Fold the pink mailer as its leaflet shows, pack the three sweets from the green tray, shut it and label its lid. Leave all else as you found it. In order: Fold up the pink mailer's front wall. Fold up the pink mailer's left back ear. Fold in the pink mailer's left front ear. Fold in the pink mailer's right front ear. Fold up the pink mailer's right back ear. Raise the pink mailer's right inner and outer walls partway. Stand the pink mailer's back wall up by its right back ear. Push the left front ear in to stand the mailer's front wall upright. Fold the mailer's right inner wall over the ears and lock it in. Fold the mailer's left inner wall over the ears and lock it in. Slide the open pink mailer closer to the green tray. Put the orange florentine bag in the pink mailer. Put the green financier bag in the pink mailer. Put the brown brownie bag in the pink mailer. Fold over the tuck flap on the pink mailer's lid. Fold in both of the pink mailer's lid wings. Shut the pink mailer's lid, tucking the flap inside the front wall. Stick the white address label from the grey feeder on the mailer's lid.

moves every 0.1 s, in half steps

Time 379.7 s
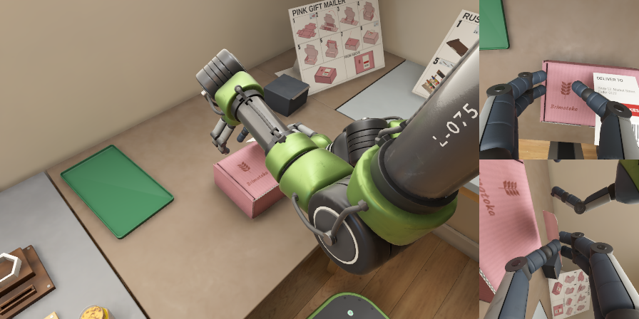C546 R529633395438526574484403520000t500495644i512506646m488507646e644581355 L498636395482598512577506564035t500527645i512475647m488474647e538580303

R501532497t500521488i500479489m500482490 L525498517
R501540497 L547496534500498500500
R503540498 L565498546
R506540494496500498500 L575506552
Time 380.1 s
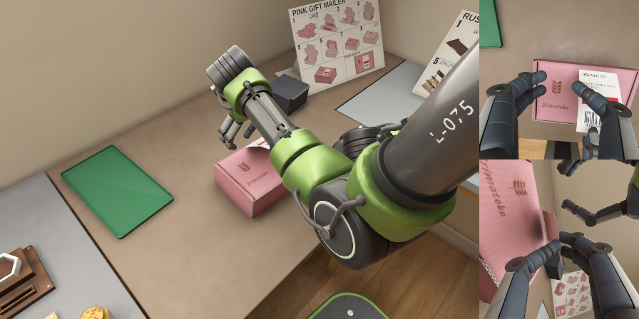C546 R529638395438525574484403520000t500495644i512506646m488507646e643581355 L504636400482598512576506565035t500527645i512475647m488474647e539580304

R510540489494500494500 L576518549
R512540485490500492500 L568532544497500495500
R514538484488500489500 L557544537494500490500
R510530486484500486500 L537554524490500485500
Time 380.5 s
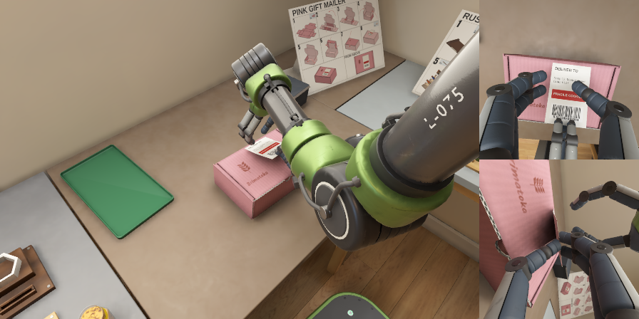C546 R530644394439530574481404523000t500495644i512506646m488507646e642581355 L514639407483598511576507565035t500527645i512475647m488474647e539579309

R508522490483500487500 L521560510489500483500
R505512492486500490500 L510554501490500485500
L503544498491500486500
L502532496
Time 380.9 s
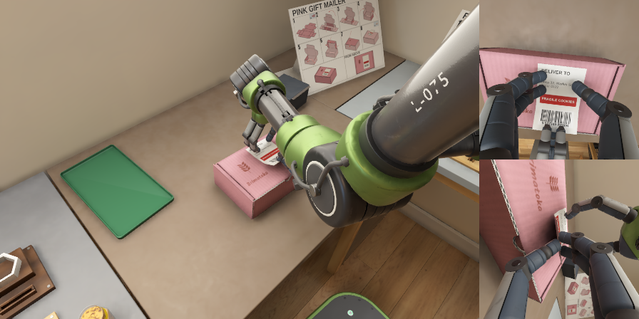C546 R531648392441540570474408531000t500495644i512506646m488507645e641581355 L518649409492600504576504564035t500527645i512475647m488474647e537577315

L501524497497500495500
L501516497
Lt500501501
hold
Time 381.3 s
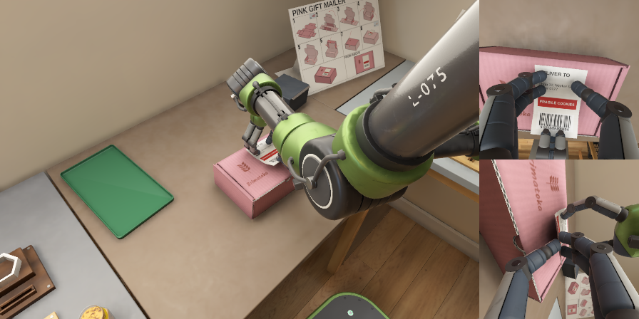C546 R531648392442540570474408531000t500495644i512506646m488507646e641581355 L518651409494600503577502564035t500526644i512475647m488474646e536576317

Lt500502502
L500512496498500501500
hold
Lt500503502
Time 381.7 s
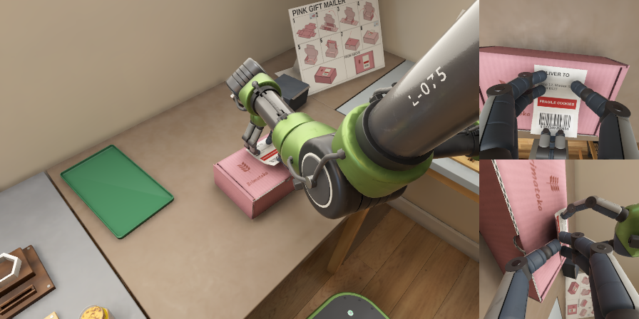C546 R531648392442540570474409531000t500495644i512506646m488506645e641581355 L518651409495600503577502564034t500525645i512475647m488474646e536576317

R502498499496500498500t500511495i500489495m500490496 Lt500504502
R502496499490500492500t500499500i500499500m500499500 Lm500501501
R500494500484500486500t500499500i500501500m500502500
R498492501475500480500t500497500i500503500m500503500 Lt500505501
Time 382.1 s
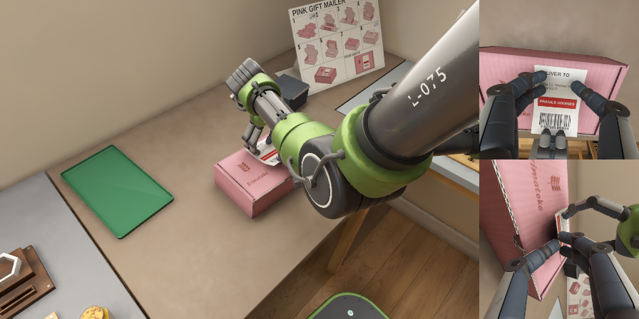C546 R531648392443545569471411535000t500493645i512507647m488507646e640581355 L518651409495600503577502564034t500526646i512475647m488474647e536576317

R498490504471500476500t500497500i500504500m500504500
R496488505467500474500t500492500i500508500m500507500 Lt500505501
R496490505466500472500t500491500
R495490503466500472500t500491500 Lm500499500
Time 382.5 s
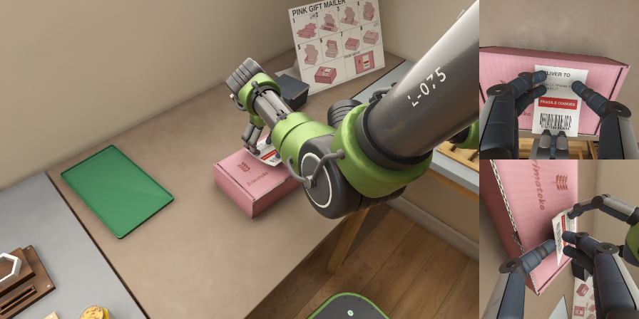C546 R531647393451563560460423549010t500486645i512514646m488513646e635581355 L518651409495600503577502564035t500527645i512475647m488475647e536576318

R497492502466500472500t500493500m500503501
R498494501468500473500t500495500
R501496497472500478500 Lt500505502
R502498496477500482500 Lt500506502m500499501
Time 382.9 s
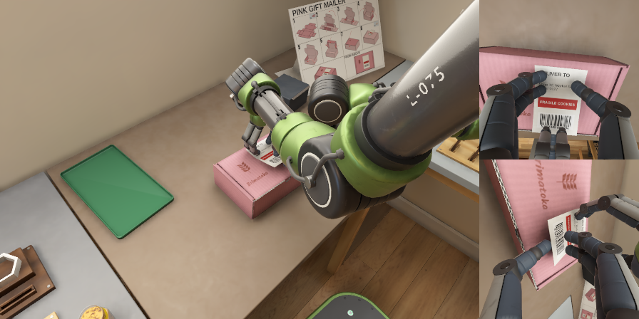C546 R530647393460578548450437560018t500481645i512516647m488516647e626581357 L518651409495600503577502564035t500526645i512475647m488474646e536576317

R505498492484500486500t500499501
R505500497t500502501
R503500498t500504500
R503502498 Lt500506502
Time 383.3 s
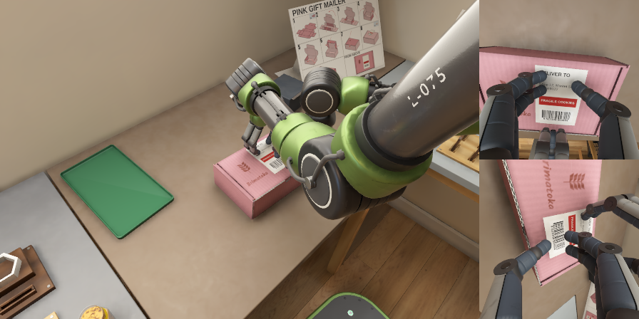C546 R531647392466585541446447565018t500481646i512516647m488516647e623581358 L518651409495600503577502564035t500526645i512475647m488475647e536576317

R505500497
R504500495 Lm500498500
R504500495
R504500495 Lt500507502m500497500
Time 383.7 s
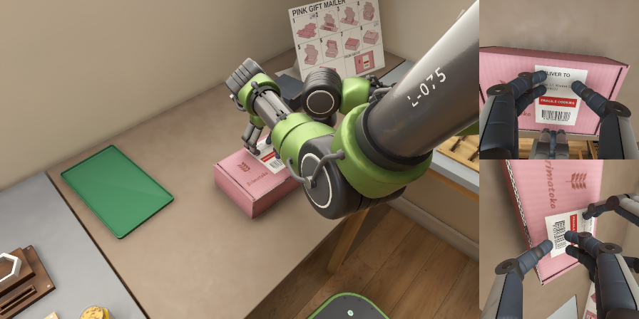C546 R532647391466585541446447565016t500483645i512516647m488516647e624581358 L518651409495600503577502564035t500526645i512475647m488474647e536576317

R506500494
R506498494
R509498492
R511500488
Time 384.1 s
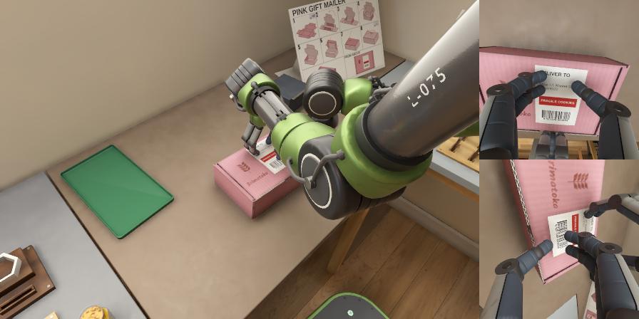C546 R532647390466585541446447565016t500483645i512516647m488516647e625581358 L518651409496600503577501564036t500526645i512475647m488473647e536576317

R513500487 Lm500500501
Lt500508502
hold
L502514496
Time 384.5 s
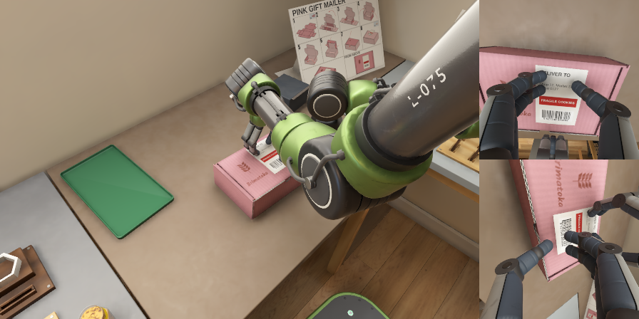C546 R534647389466585541446447565016t500483645i512516647m488516647e627581357 L517651409495600503577502564036t500527646i512475647m488473647e536576317

hold
Lm500501500
Lm500501500
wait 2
R501500502
hold
Lt500508502
hold
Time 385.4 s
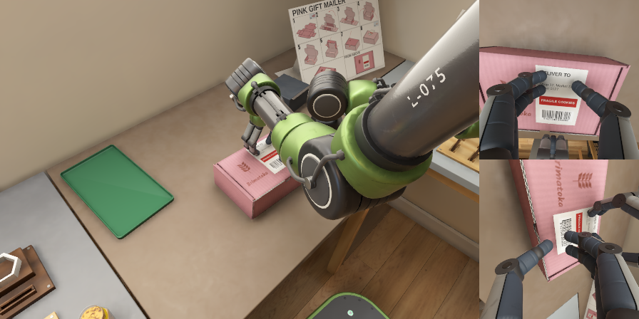C546 R534647389466585541446447565016t500483645i512516647m488516647e627581357 L517651409495600503577502564036t500527646i512475647m488473647e536576317

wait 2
Lm500501499
R518494491506500506500t500492500i500509500m500509500 L504510495499500503500
R551482472517500515500t500483500i500517500m500517500 L509500492500500504500
R586468467528500522500t500479500i500521500m500521500 L516496485
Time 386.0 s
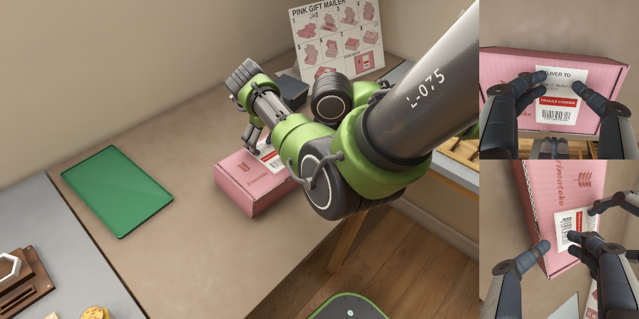C546 R536646388464583544447444564030t500476645i512523647m488523647e631581356 L517651409495600503577501564036t500527646i512475647m488475646e536576317

R611456481533500526500t500485500 L526496474
R620450514532500527500 L528502470m500499501
R622450546527498523500 L524510475498500501500t500502500
R617452568525500520500 L514514484497500499500t500499499
